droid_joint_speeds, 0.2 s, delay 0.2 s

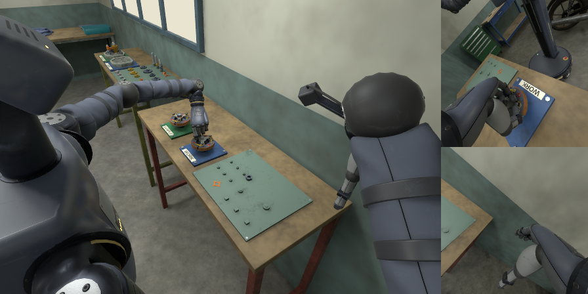R joints 100 60 -62 111 -101 98 -133, 504 -275 356, 0 0 -100, 100 0 0, 96, tips 15 -12 123, 21 106 124, 4 106 125, -13 107 122, -28 104 102. L joints 81 50 -92 46 124 -98 -120, 540 416 61, 1 0 -100, 43 90 0, 2, tips 19 -34 106, 19 -56 108, 6 -45 63, -10 -43 56, -22 -42 51. Torso joints 704. Base. Camera 131 -389 672, 45 67 -60, 83 -56 0

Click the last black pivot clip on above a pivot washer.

[0.00, -0.01, 0.00, 0.00, 0.00, 0.00, 0.00, 0.00, 0.000, 0.000, 0.000, 0.000, 0.000, 0.000, 0.000, 0.000, 0.000, 0.000, 0.000, 0.000, 0.000, 0.000, 0.000, -0.05, -0.01, 0.01, -0.03, -0.01, 0.02, -0.04, 1.00, 0.000, 0.000, 0.000, 0.000, 0.000, 0.000, 0.000, 0.000, 0.000, 0.000, 0.000, 0.000, 0.000, 0.000, 0.000, -0.001, 0.000, 0.000, 0.00]
